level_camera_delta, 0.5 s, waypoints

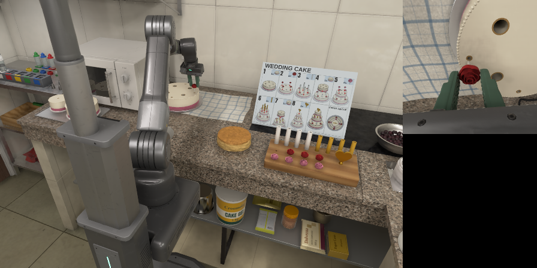R -41 620 1449, 9 97 24, -94 0 35, 27. Base. Camera 743, 0 54 84, 100 1 0

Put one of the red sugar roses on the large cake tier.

R501528500500500500494 B500500500
